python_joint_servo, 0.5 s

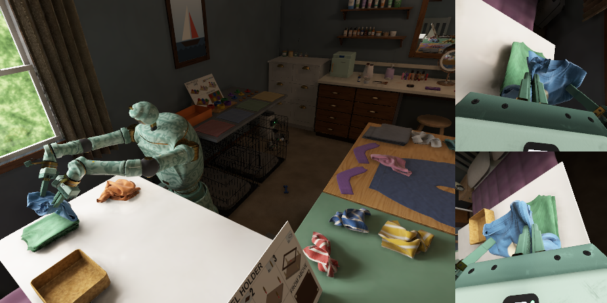R joints 110 24 -65 70 93 -85 77, 777 -119 170, 62 31 -72, -2 -92 -40, 5. L joints 124 12 -90 60 104 -68 77, 778 17 171, 60 -34 -72, -3 -91 41, 5. Torso joints 135. Base. Camera 1053 1229 920, -69 -54 -49, -59 81 -6
right.servo_j([1.924, 0.423, -1.135, 1.218, 1.629, -1.489, 1.349])
right.gripper.move(0.005)
left.servo_j([2.159, 0.218, -1.570, 1.047, 1.812, -1.187, 1.336])
left.gripper.move(0.005)
torso.move(0.135)
base.move(0.000, 0.000, 0.000)

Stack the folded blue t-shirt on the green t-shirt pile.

right.servo_j([1.847, 0.341, -1.134, 1.041, 1.445, -1.277, 1.206])
left.servo_j([2.051, 0.114, -1.569, 0.827, 1.668, -1.014, 1.205])
